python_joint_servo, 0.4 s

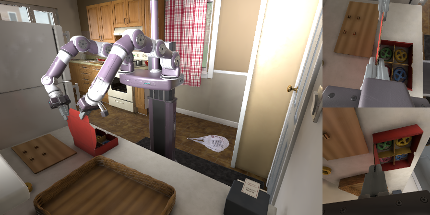R joints 13 68 -5 77 -139 -51 52, 589 -190 171, 4 51 -86, -100 9 1, 1. L joints -7 62 -2 78 -122 -48 46, 599 -22 224, 5 -65 -76, -99 8 -13, 6. Torso joints 819. Base. Camera 1064 709 566, -80 -48 -36, -52 86 1
right.servo_j([0.229, 1.194, -0.090, 1.352, -2.426, -0.891, 0.908])
right.gripper.move(0.001)
left.servo_j([-0.131, 1.088, -0.032, 1.358, -2.122, -0.843, 0.809])
left.gripper.move(0.006)
torso.move(0.819)
base.move(0.000, 0.000, 0.000)

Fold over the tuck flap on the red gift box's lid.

right.servo_j([0.227, 1.194, -0.090, 1.350, -2.433, -0.894, 0.919])
right.gripper.move(0.003)
left.servo_j([-0.136, 0.919, 0.140, 1.573, -1.586, -0.672, 0.084])
left.gripper.move(0.005)
